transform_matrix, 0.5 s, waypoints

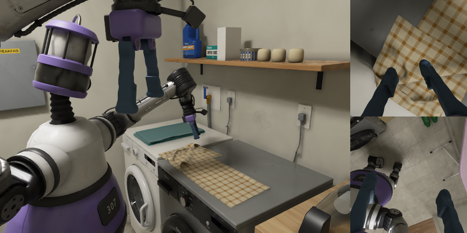R 410 -260 508, 0 0 -100, 0 -100 0, 100. L 320 667 118, 28 2 -96, 9 -100 0, 38. Camera 563 -624 582, -26 93 -26, 97 26 -3
right matrix: 1.000 0.000 0.001 0.410 0.000 -1.000 0.001 -0.260 0.001 -0.001 -1.000 0.508; gripper: 0.100
left matrix: 0.955 0.089 0.284 0.320 0.086 -0.996 0.024 0.667 0.285 0.002 -0.958 0.118; gripper: 0.038

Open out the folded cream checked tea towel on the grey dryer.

right matrix: 1.000 0.000 0.000 0.410 0.000 -1.000 0.001 -0.260 0.000 -0.001 -1.000 0.508
left matrix: 0.974 0.088 0.207 0.369 0.087 -0.996 0.013 0.671 0.207 0.005 -0.978 0.118; gripper: 0.041
